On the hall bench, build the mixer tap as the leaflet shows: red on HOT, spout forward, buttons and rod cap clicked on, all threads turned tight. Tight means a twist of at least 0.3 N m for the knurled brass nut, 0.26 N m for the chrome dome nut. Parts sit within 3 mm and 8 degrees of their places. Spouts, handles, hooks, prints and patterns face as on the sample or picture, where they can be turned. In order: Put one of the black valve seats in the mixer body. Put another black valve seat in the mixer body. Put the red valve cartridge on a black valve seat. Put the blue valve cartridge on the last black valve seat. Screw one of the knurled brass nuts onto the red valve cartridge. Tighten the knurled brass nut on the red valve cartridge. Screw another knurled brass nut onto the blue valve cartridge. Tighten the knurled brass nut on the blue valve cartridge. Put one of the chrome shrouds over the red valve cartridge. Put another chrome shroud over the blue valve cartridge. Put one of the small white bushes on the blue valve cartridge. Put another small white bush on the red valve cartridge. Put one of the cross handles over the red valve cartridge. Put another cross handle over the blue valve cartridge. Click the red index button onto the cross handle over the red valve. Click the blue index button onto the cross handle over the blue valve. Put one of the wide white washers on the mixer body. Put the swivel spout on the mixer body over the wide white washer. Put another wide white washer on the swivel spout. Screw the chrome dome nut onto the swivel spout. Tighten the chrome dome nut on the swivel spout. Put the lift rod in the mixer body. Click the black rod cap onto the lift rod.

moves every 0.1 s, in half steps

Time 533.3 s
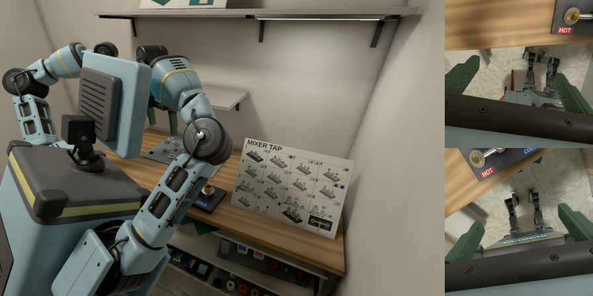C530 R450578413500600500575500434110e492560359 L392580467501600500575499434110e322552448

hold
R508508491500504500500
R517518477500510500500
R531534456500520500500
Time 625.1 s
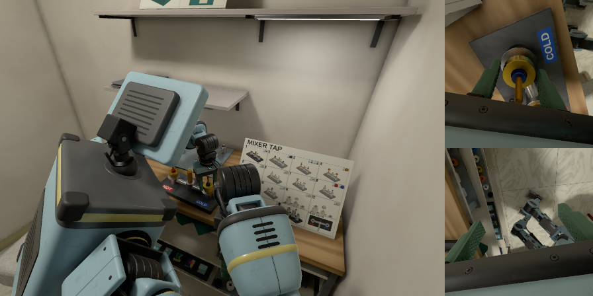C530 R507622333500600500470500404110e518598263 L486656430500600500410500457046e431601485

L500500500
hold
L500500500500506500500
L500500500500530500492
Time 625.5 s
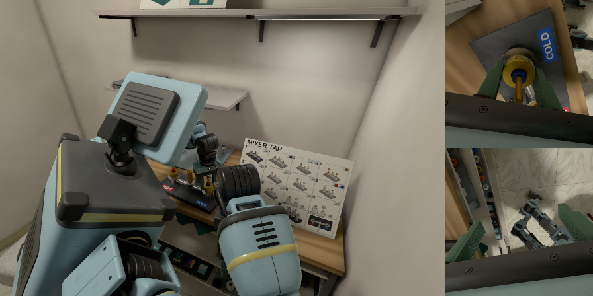C530 R507622333500600500470500404110e518598263 L486656430500600500409500458044e431601485

L500500500500558500500
L500500500500584500500
L500500500500602500500
L500500500500608500500
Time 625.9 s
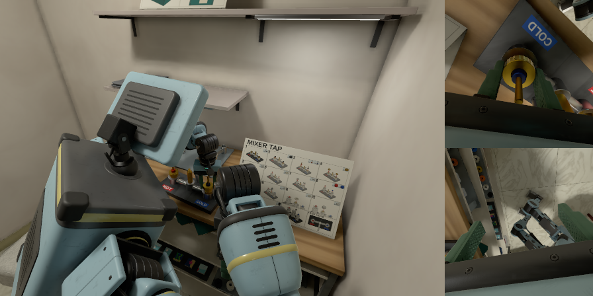C530 R507622333500600500470500404110e518598263 L486656430500600500401500515043e431604486

L500500500500610500500e501508502
L500500500500612500500
L498500501500612500500
L498500501500610500500
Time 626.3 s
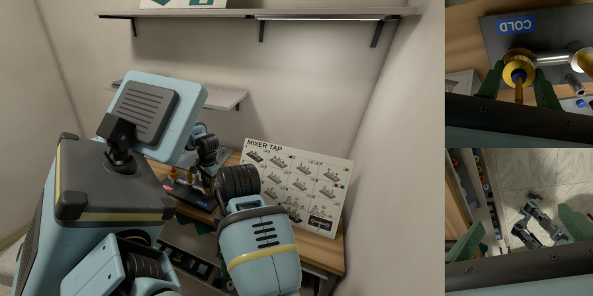C530 R507622333500600500470500404110e518598263 L486656430500600500443500582043e432606486

L498500501500610500500e502504499
L498500501500612500500
L498500501500612500500
L498500501500610500500
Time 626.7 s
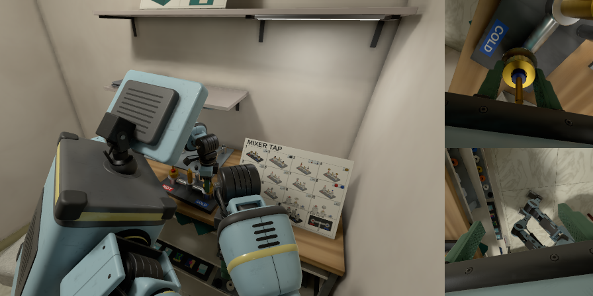C530 R507622333500600500470500404110e518598262 L486656430500600500522500598043e432608486

L498500501500610500500
L498500501500612500500
L499500503500612500500e500502500
L499500503500610500500
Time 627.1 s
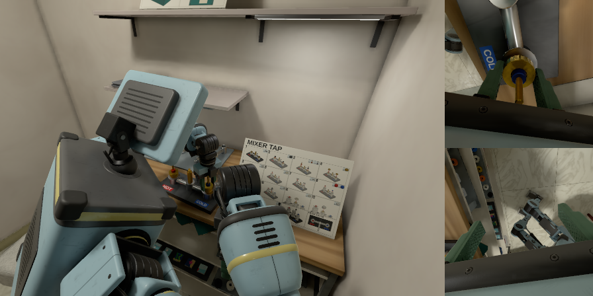C530 R507622333500600500470500404110e518598262 L486656430500600501586500550043e433610486

L499500503500610500500
L499500503500610500500
L499500503500612500500
L499500503500612500500
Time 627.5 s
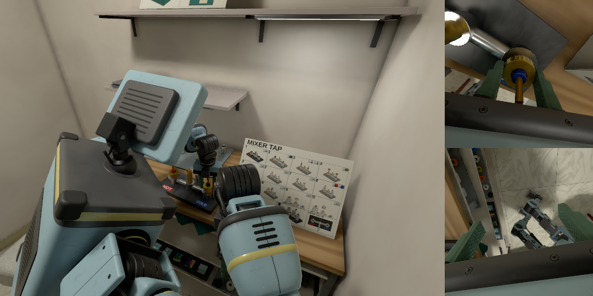C530 R507622333500600500470500404110e518598262 L486656430500600501596500471043e433612486

L499500503500610500500e500500500
L499500503500610500500
L499500503500610500500
L499500503500610500500
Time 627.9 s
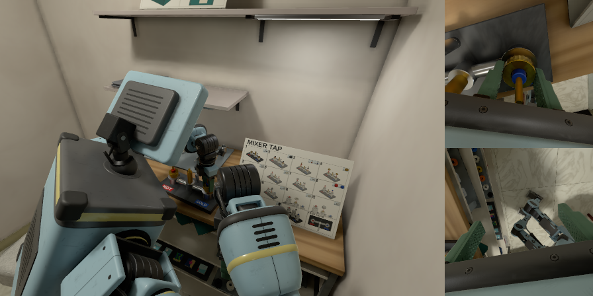C530 R507622333500600500470500404110e518598263 L486656430500600501545500410043e433613486

L501500502500612500500
L501500502500612500500e500502500
L501500502500608500500
L501500502500594500500
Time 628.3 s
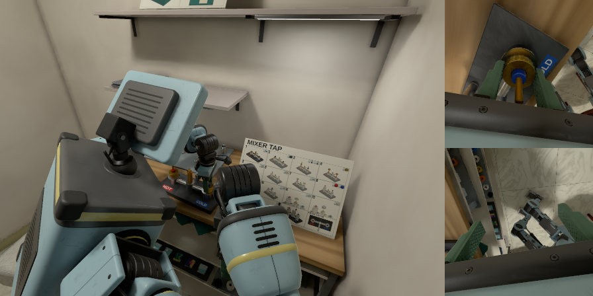C530 R507622333500600500470500404110e518598263 L486656430500600500465500406043e433614486

L501500502500574500500
L501500502500542500500
L501500502500516500500
hold
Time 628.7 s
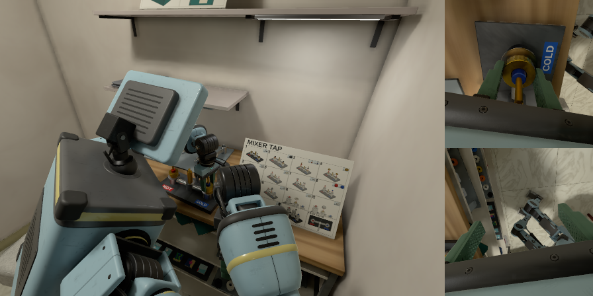C530 R507622333500600500470500404110e518598263 L486656430500600500435500424043e433615486

hold
L501500502500498500511
hold
hold
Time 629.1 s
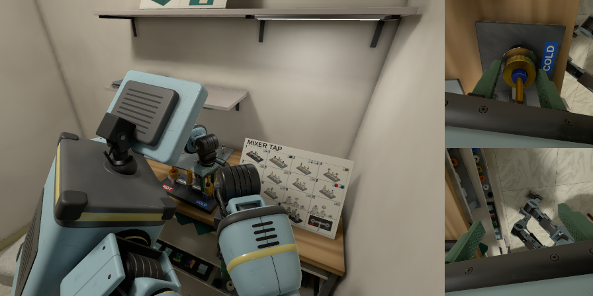C530 R507622333500600500470500404110e518598263 L486656430500600500435501424054e433615486

hold
L499500498500496500500
L499500498500470500500
L500500500500442500500
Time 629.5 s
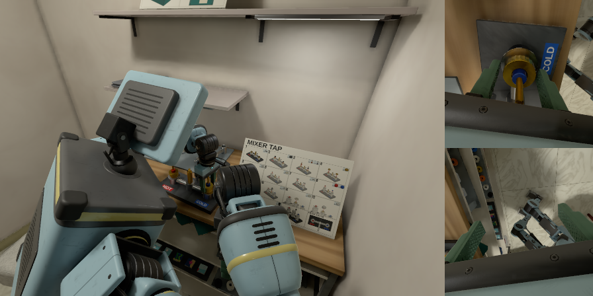C530 R507622333500600500470500404110e518598263 L486656430500600500442501419054e433615486

L500500500500416500500e498490501
L500500500500398500500
L500500500500390500500
L500500500500388500500
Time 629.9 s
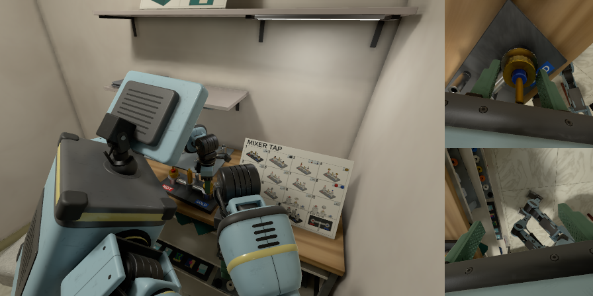C530 R507622333500600500470500404110e518598263 L486656430500600501509501400054e433614486

L500500500500390500500
L500500500500390500500e497490502
L500500500500388500500
L500500500500388500500
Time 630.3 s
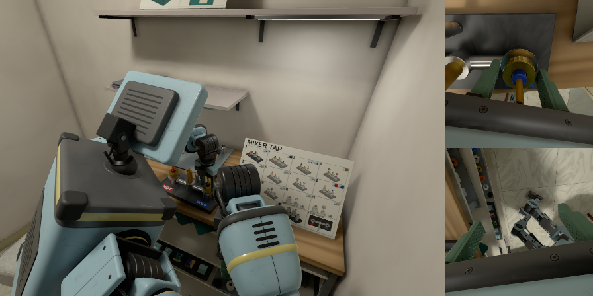C530 R507622333500600500470500404110e518598263 L486656430500600501579501439054e433612486

L500500500500390500500
L500500500500390500500
L500500500499388498500e495490503
L500500500500388500500
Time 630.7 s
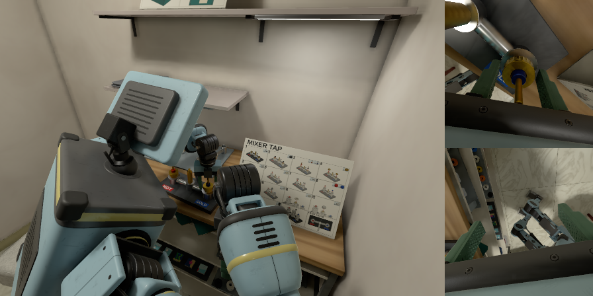C530 R507622333500600500470500404110e518598263 L486657430500600500599500516054e432611486

L500500500500390500500
L500498500500390500500
L500500500500388500500
L500500500500388500500e497484499
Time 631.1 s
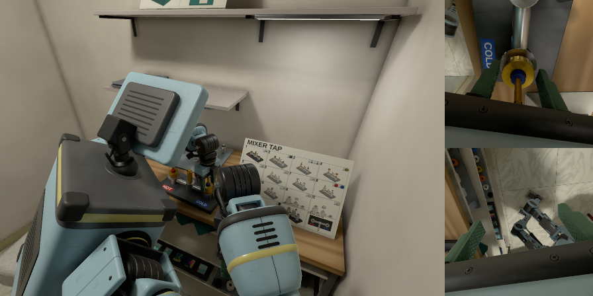C530 R507622333500600500470500404110e518598263 L486656430500600500555500583054e432610486

L499500498500390500500
L500500500500390500500
L500502500500388500500
L500500500500388500500
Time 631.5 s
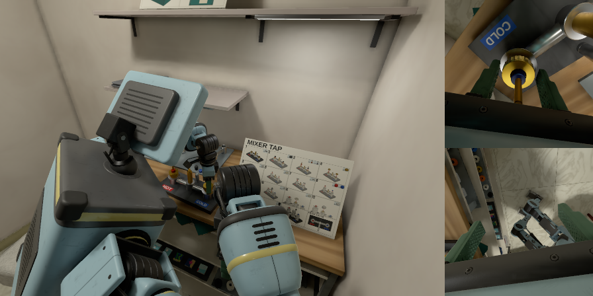C530 R507622333500600500470500404110e518598263 L486657430500600500487500599054e432607486

L500500500500390500500
L500500500500390500500e500486500
L500498500500388500500
L500500500500392500500
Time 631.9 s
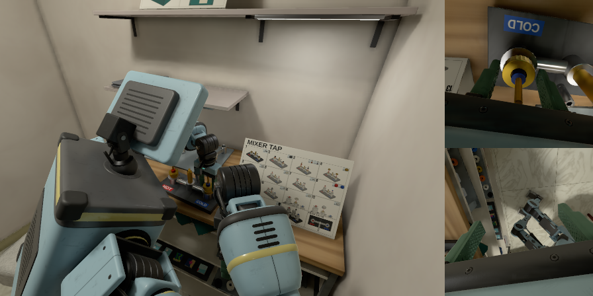C530 R507622333500600500470500404110e518598263 L486657430500600500413500548054e431605486

L500500500500406500500
L500500500500426500500
L500500500500456500500
Le501490497
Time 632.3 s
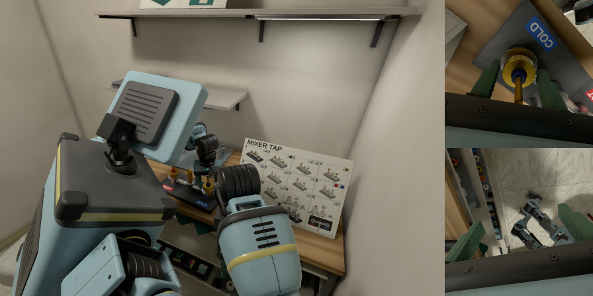C530 R507622333500600500470500404110e518598263 L486656430500600500400500496054e431604486

hold
L500500500500502500483
hold
L500500500500500500500
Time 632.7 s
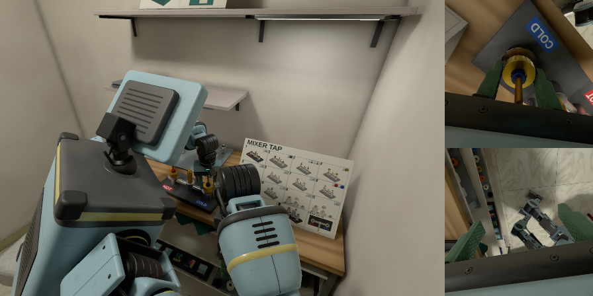C530 R507622333500600500470500404110e518598263 L486657430500600500400500496044e431603486

hold
L500498500500504500500
L500500500500526500492
L500500500500554500500
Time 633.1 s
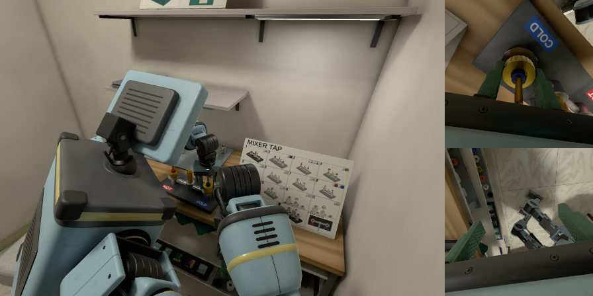C530 R507622333500600500470500404110e518598263 L486657430500600500400500503043e431603486

L500500500500580500500
L500500500500596500500
L500500500500604500500
L500500500500606500500
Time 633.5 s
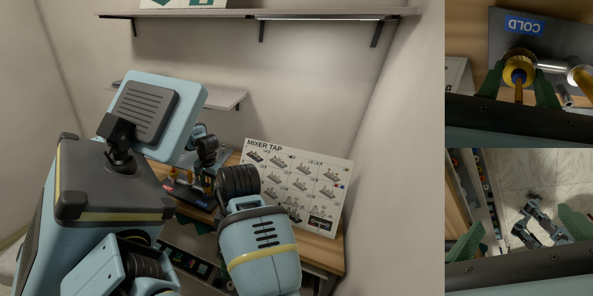C530 R507622333500600500470500404110e518598262 L486657430500600500423500564043e432606486

L498500501500606500500e502502499
L498500501500606500500
L498500501500606500500
L498500501502606499500
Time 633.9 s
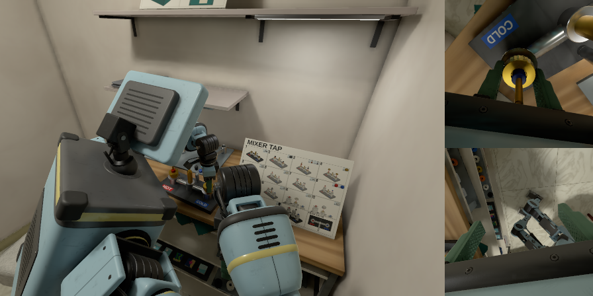C530 R507622333500600500470500404110e518598263 L486657430500600500491500600043e432607486

L498500501502606499500
L498500501500606500500
L498500501500606500500e502504499
L498500501502606499500
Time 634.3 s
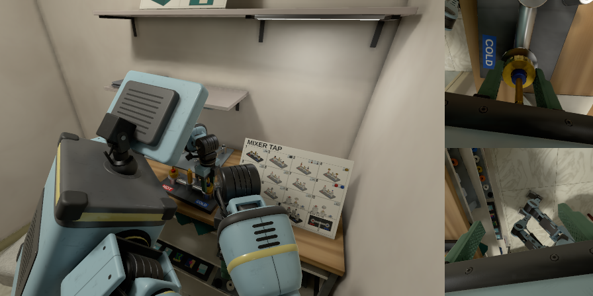C530 R507622333500600500470500404110e518598263 L486657430500600500564500576043e432610486

L499500503502604499500
L499500503502604499500
L499500503502606499500
L499500503502606499500e500502500
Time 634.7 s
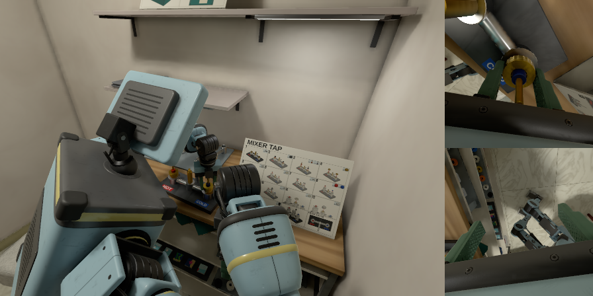C530 R507622333500600500470500404110e518598263 L486657430500600500598500519043e433612486

L499500503502606499500
L499500503502606499500
L499500503502606499500
L499500503502606499500
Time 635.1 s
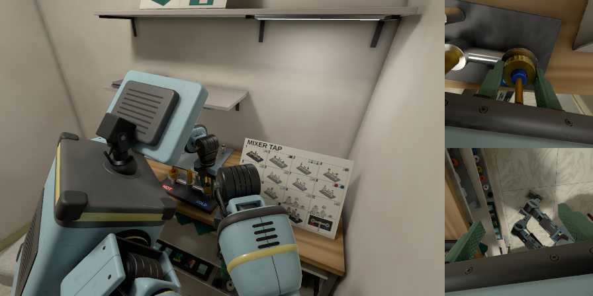C530 R507622333500600500470500404110e518598263 L486657430500600500583500444043e433613486

L499500503500606500500e500500500
L501500502500602500500
L501500502500588500500
L501500502500570500500
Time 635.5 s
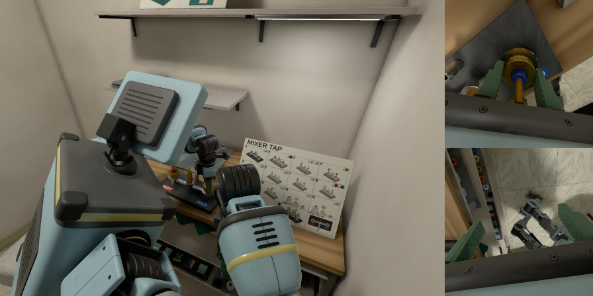C530 R506622333500600500470500404110e518598263 L486657430500600501514501401043e433614486

L501500502500540500500
hold
hold
L501500502500504500490
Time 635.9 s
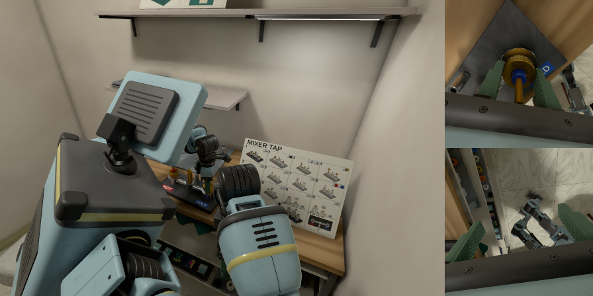C530 R507622333500600500470500404110e518598263 L486657430500600501498501400043e433614486

hold
L501500502500504500500
L501500502500516500500
L501500502500528500500
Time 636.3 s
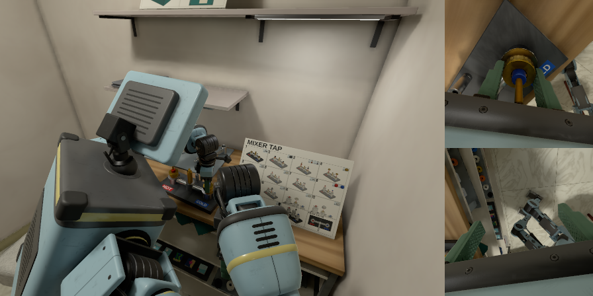C530 R507622333500600500470500404110e518598263 L486657430500600501491501400043e433614486

L501500502500534500500
L501500502500534500500
L498500501500524500500
L498500501500514500500
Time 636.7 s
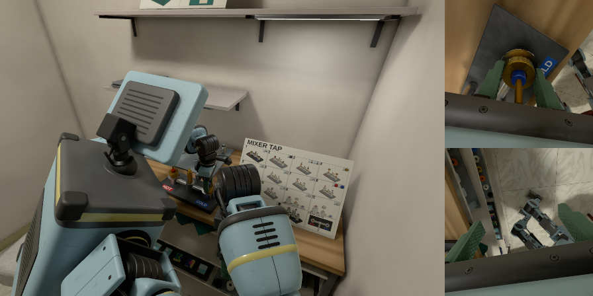C530 R507622333500600500470500404110e518598263 L486657430500600501476501403043e433615486

hold
hold
L497500502500508500514
hold
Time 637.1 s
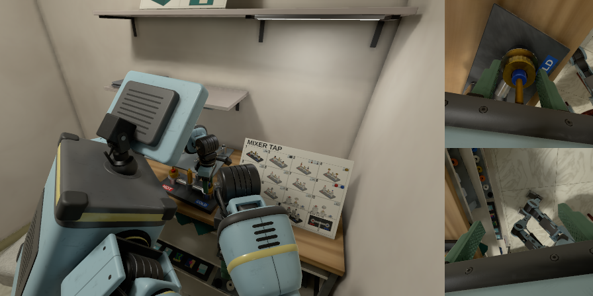C530 R507622333500600500470500404110e518598263 L486657430500600501474501404057e433615486

hold
L502500499
L502496499
L500480500
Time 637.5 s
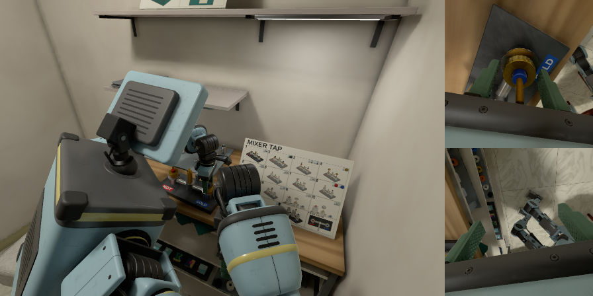C530 R507622333500600500470500404110e518598263 L486656430500600501472501404057e433615486

L500462500
L500450500e501466497
L500442500e496448498
L499440498e494440495
